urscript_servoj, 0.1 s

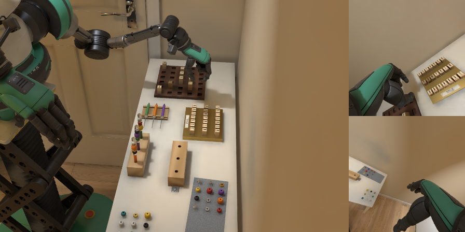R joints 98 79 -45 121 -88 104 -140, 368 -307 479, -1 0 -100, 100 0 -1, 96, tips 15 -12 123, 21 106 124, 4 106 125, -13 107 122, -28 104 102. L joints 13 37 6 111 28 -84 19, 499 383 149, 1 0 -100, -98 -22 -1, 16, tips 15 -25 124, 15 -69 125, 7 -43 73, -10 -40 66, -21 -39 60. Torso joints 305. Base. Camera 795 -789 1036, -24 71 -66, 95 31 0
servoj([1.7170, 1.3848, -0.7930, 2.1170, -1.5349, 1.8162, -2.4436]) # right
rq_move(0) # right
set_thumb([0.015, -0.012, 0.123]) # right
set_index([0.021, 0.106, 0.124]) # right
set_middle([0.004, 0.106, 0.125]) # right
set_ring([-0.013, 0.107, 0.122]) # right
set_little([-0.028, 0.104, 0.102]) # right
servoj([0.2257, 0.6430, 0.1105, 1.9302, 0.4884, -1.4627, 0.3230]) # left
rq_move(212) # left
set_thumb([0.015, -0.025, 0.124]) # left
set_index([0.015, -0.069, 0.125]) # left
set_middle([0.007, -0.043, 0.073]) # left
set_ring([-0.010, -0.040, 0.066]) # left
set_little([-0.021, -0.039, 0.060]) # left
set_torso([0.305])
set_base([0.000, 0.000, 0.0000])

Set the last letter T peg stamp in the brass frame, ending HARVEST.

halt
